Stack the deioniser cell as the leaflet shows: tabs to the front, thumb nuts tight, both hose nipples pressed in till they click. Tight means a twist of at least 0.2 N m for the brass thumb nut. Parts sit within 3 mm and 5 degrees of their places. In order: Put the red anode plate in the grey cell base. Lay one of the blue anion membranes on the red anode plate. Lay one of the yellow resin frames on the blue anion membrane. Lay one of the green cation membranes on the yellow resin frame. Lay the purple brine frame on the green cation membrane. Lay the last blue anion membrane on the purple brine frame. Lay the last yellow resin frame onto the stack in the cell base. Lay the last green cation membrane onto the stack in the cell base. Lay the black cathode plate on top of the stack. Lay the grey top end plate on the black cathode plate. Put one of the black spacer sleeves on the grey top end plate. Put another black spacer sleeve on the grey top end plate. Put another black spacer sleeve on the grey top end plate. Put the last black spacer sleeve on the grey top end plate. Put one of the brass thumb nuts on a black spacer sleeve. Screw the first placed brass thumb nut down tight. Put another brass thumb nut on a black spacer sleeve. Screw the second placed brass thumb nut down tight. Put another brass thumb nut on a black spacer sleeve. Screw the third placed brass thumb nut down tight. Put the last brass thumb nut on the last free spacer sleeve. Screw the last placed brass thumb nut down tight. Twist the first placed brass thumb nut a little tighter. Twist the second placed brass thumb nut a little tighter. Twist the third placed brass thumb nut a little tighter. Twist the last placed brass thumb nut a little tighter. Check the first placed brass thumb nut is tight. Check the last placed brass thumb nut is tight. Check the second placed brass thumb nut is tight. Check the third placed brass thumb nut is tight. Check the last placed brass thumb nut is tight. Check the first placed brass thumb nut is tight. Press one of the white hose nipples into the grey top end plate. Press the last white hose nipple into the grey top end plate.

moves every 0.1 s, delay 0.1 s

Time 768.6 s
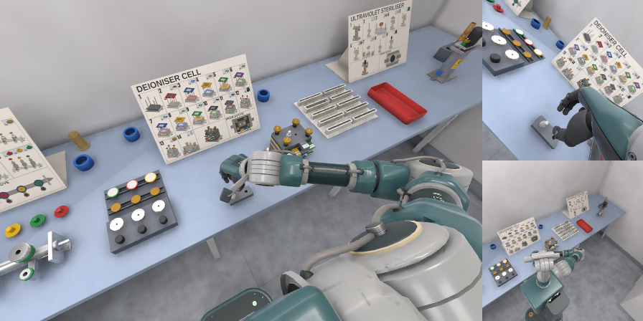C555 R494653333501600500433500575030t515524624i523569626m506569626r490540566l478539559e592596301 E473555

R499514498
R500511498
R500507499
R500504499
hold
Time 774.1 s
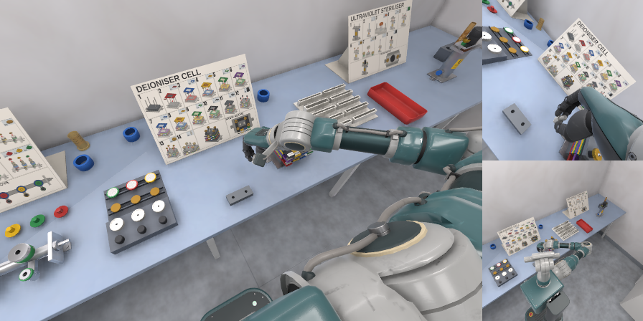C555 R515637352500600500429500570008t515534624i524556625m506556625r490542556l478541551e605570300 E473555

R539482536500497500500
R540485537500496500500
R541488537500496500500
R540490536500497500500
R539492535500497500500
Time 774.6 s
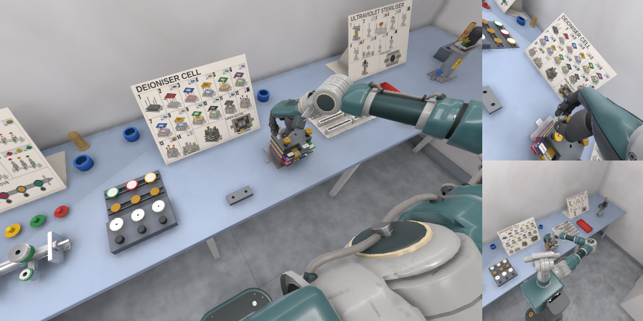C555 R535630371500600500425500566008t515534624i524556625m506556625r490542556l478542551e608560298 E473555

R537494533500497500500
R532498529501497500500
R524504521
R515509513500498499500
R507512506
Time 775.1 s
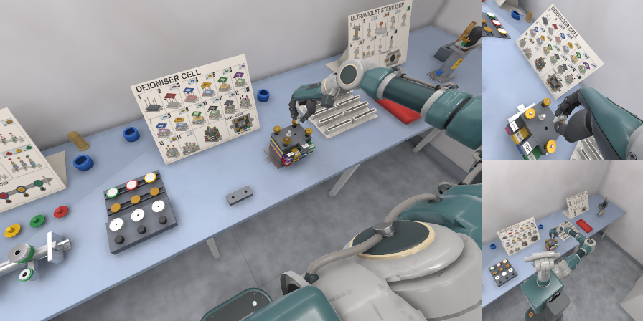C555 R549630385499600500422499562008t515534624i524556625m506556625r490542556l478542551e606564300 E473555

R502512501
R500510499
R500508498
R500507499
R499505499
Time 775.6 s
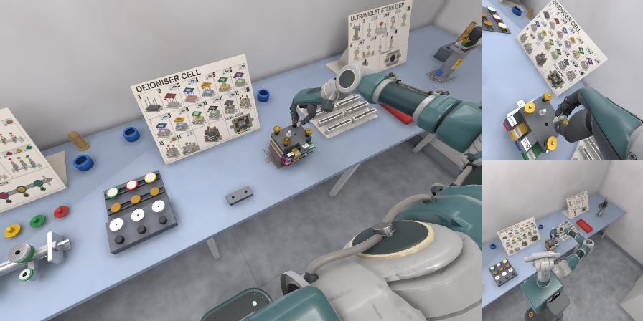C555 R550635385500600500421500562008t515534624i524556625m506556625r490542556l478542551e605567301 E473555

R499503499
R499501498
R499501498
hold
hold
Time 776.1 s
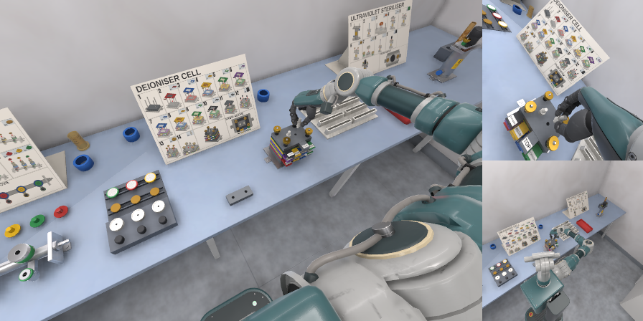C555 R550637385500600500421500562008t515534624i524556625m506556625r490542556l478542551e604568301 E473555

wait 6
R499502499
R499504499
R500506499
R500505498
R500505498
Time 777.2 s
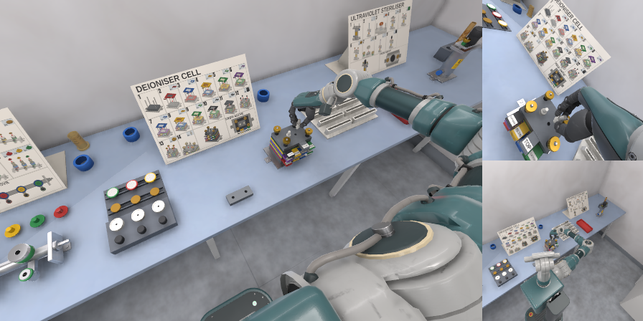C555 R550639386500600500421500562008t515534624i524556625m506556625r490542556l478542551e604569301 E473555

R499505498
R499505498
R499505498
R499504498
R499504499e498501502
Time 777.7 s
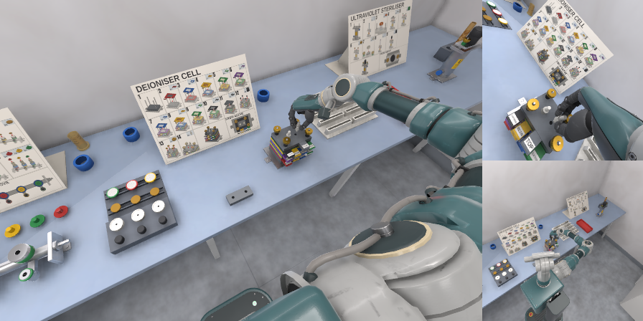C555 R550642385500600500422500562008t515534624i524556625m506556625r490542556l478542551e603570301 E473555

R499505499
R500505499
R500505498
R500505498
R499505498
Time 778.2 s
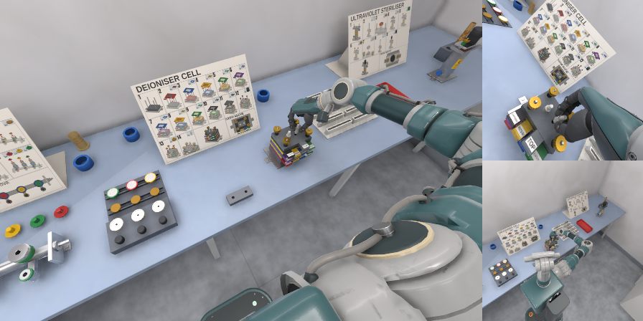C555 R550645386500600500421500562008t515534624i524556625m506556625r490542556l478542551e603571302 E473555

R499505498
R499504498
R500505498
R500505498
R499505498
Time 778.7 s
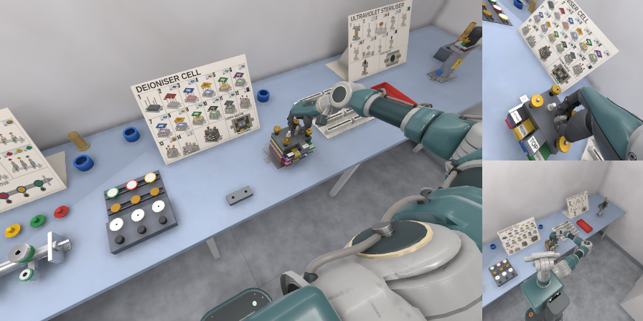C555 R550648385500600500422500562008t515534624i524556625m506556625r490542556l478542551e602573302 E473555

R499505498
R499504498
hold
R499499499
R499499498
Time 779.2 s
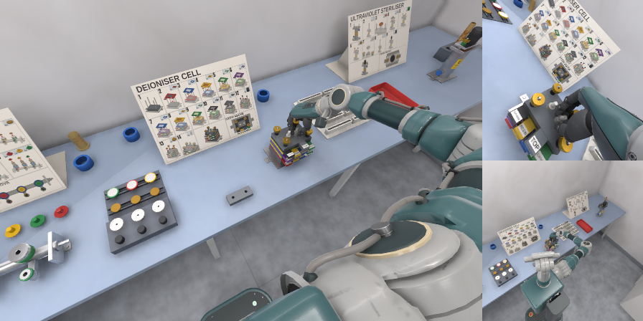C555 R550649386500600500422500562007t515534624i524555625m506556625r490542556l478542551e602573302 E473555

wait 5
R499499498
R499498498
R499497498
hold
R499496498
hold
R499495498t503514495i498492497m500494497r500501500
R499499498
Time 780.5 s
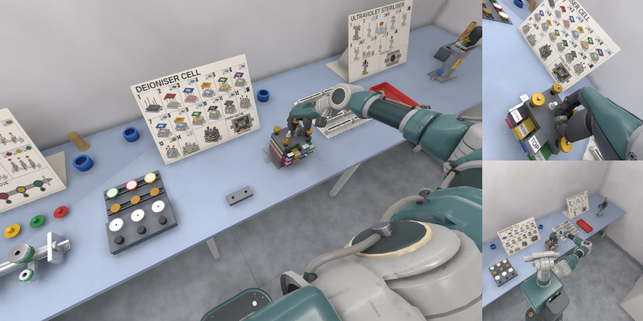C555 R550649385500600500422500562008t515534624i524556625m506557625r490543556l478542551e602573301 E473555

R499499498
hold
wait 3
R499498498500501500500t501508498i499495499m500496499
R499498498500502500500t500501500i500499500m500499500
R499498498500502500500t500499500i500501500m500501500
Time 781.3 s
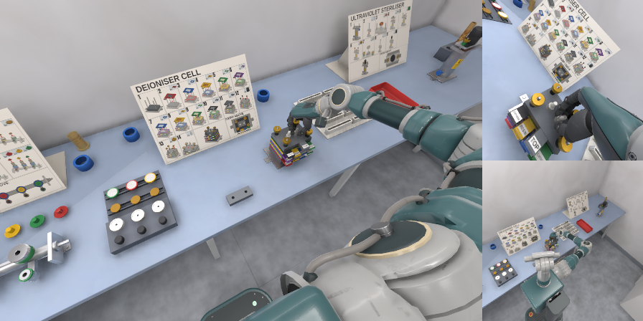C555 R550649385500600500422500563008t515533624i525556626m507557626r490543556l478542551e602573301 E473555

R499498498500502500500t500499500i500502500m500502500
R499497498500500500500t500498499i500502499m500502499
R499493498501497500500t500498500i500503500m500503500
R499483499t500497500i500504500m500503500
R500473499t500499500i500503500m500503500
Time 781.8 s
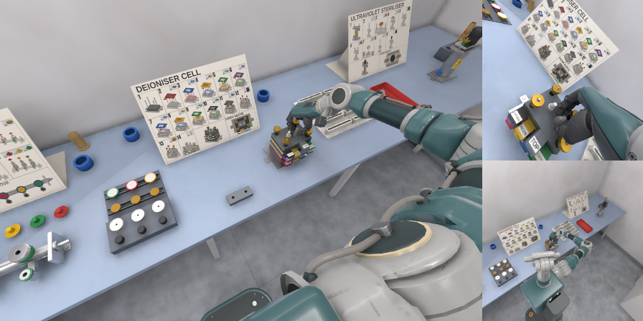C555 R550646385500600500421500562016t515530624i525560625m507561626r490543556l478542551e603572301 E473555

R500467499500500500500i500504500m500503500r500498503l500499503
R500468498i499503500r500499503
R499479499t500500501r500498506l501498506
R499491499l500499503
hold
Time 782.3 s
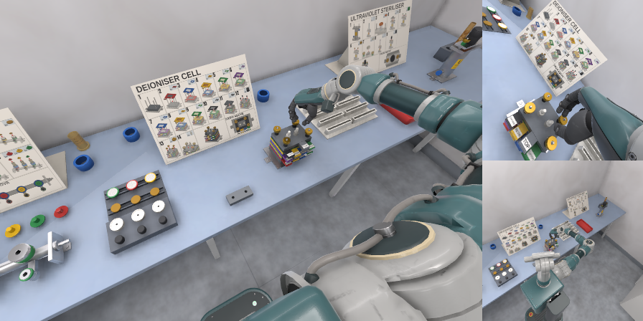C555 R550635385500600500421500562020t515530624i524564625m507564626r490541562l478539556e605566301 E473555

Rm499500500r500500502l500500502
Rr500500502
Rr500500502
Rr500500502l501500502
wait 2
R499490498t500495500i500505500m500505500r500499501
R499480498t500489500i500510500m500510500
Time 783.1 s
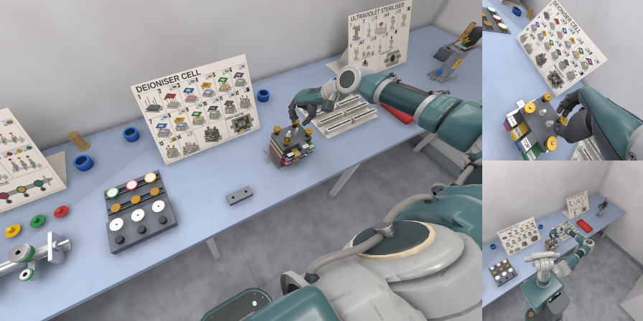C555 R550634385500600500421500562021t515529625i524565625m506565626r490541566l479539559e605566300 E473555

R498469494t500485500i500515500m500515500
R497467488t500483500i500517500m500517500
R494470478t500482500i500517500m500517500
R491478469i500512500
R490485466
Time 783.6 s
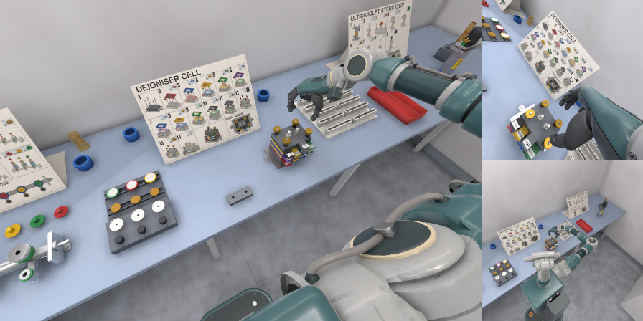C555 R548620378500600500421500562069t514505625i524589626m506589626r490540566l479539559e609554296 E473555

R492490470
R494493478
R496496486
R497498493
hold
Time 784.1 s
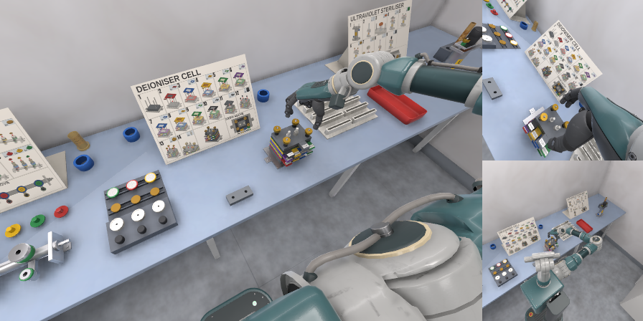C555 R545617369500600500422500562073t515502625i524591626m506590626r490540566l479539559e611544292 E473555

hold
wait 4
R499498499
hold
hold
hold
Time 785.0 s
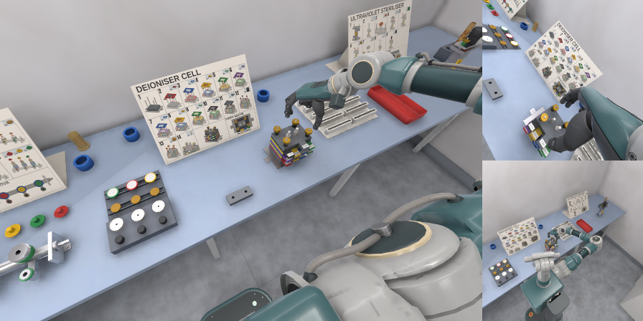C555 R545617369500600500422500562073t515502625i524591626m506590626r490540566l479539559e611544291 E473555

hold
hold
hold
hold
hold
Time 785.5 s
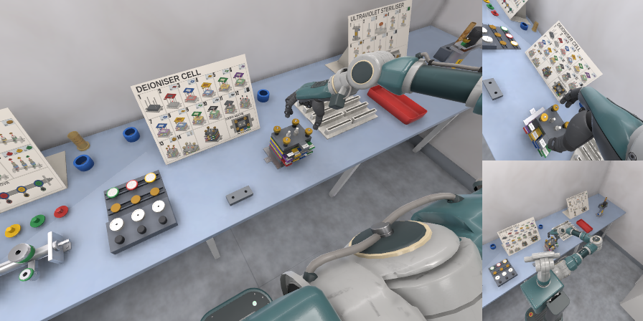C555 R545617369500600500422500562073t515502625i524591626m506590626r490540566l479539559e611544291 E473555

hold
hold
hold
hold
hold
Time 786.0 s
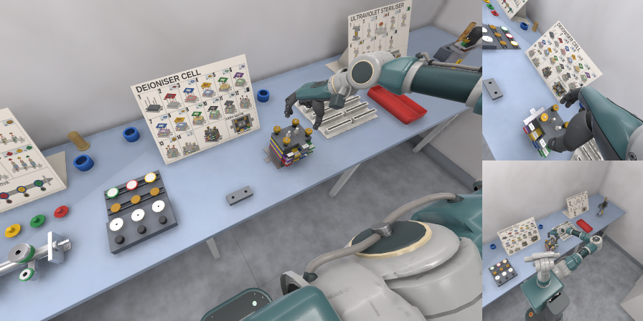C555 R545617369500600500422500562073t515502625i524591626m506590626r490540566l479539559e611544291 E473555

done
